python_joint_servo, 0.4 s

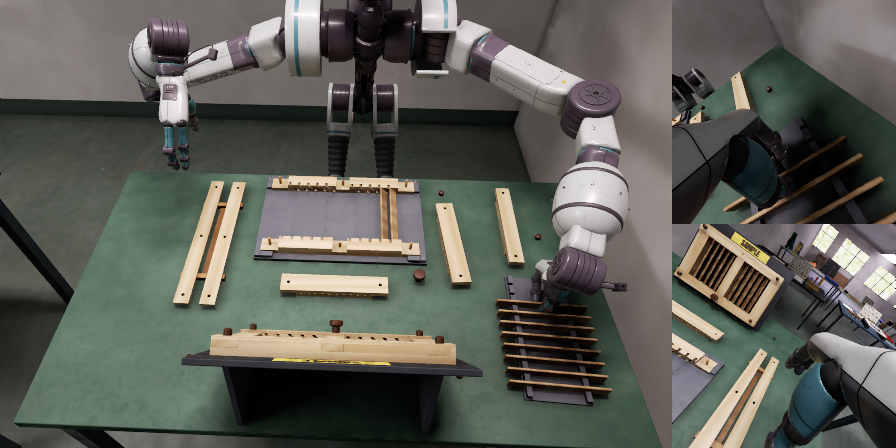R joints 31 70 37 134 77 -100 30, 501 -459 279, 0 0 -100, 100 0 0, 119, tips 21 -14 152, 30 130 154, 6 130 155. L joints 123 47 -105 68 104 -102 -163, 783 446 24, 20 -1 -98, 98 -6 20, 8, tips 21 -43 153, 33 -72 155, 9 -72 154. Torso joints 377. Base. Camera 1410 -53 1055, -64 -2 -76, -3 100 0
right.servo_j([0.549, 1.218, 0.653, 2.331, 1.347, -1.747, 0.523])
right.gripper.move(0.119)
right.move_thumb(0.021, -0.014, 0.152)
right.move_index(0.030, 0.130, 0.154)
right.move_middle(0.006, 0.130, 0.155)
left.servo_j([2.154, 0.819, -1.840, 1.195, 1.809, -1.785, -2.843])
left.gripper.move(0.008)
left.move_thumb(0.021, -0.043, 0.153)
left.move_index(0.033, -0.072, 0.155)
left.move_middle(0.009, -0.072, 0.154)
torso.move(0.377)
base.move(0.000, 0.000, 0.000)

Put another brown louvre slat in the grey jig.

right.move_thumb(0.021, -0.013, 0.152)
left.gripper.move(0.000)
left.move_thumb(0.021, -0.047, 0.153)
left.move_index(0.033, -0.066, 0.155)
left.move_middle(0.009, -0.067, 0.154)
